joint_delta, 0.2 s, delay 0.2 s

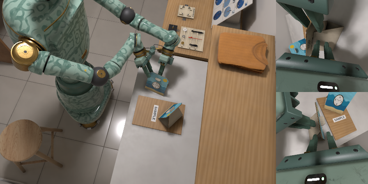R joints 71 -9 -91 70 69 -125 -59, 530 41 894, 58 -35 -73, -9 -92 37, 30. L joints 52 8 -24 55 97 -102 -139, 585 66 874, -1 -70 -71, 9 71 -70, 15. Torso joints 339. Base. Camera 661 -557 2029, -12 38 -92, 94 35 2

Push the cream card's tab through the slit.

R520477529578646313648500 L516548506567573425580525 B500500500
